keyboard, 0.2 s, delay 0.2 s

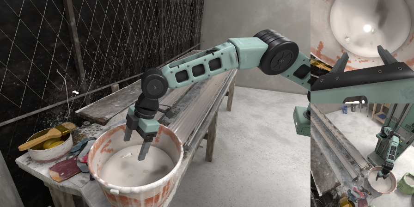R -79 396 533, -31 95 -3, 55 15 -82, 88. Camera 562, -1 42 91, 100 3 0

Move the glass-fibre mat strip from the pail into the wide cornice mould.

> s3 i2 q8 z8
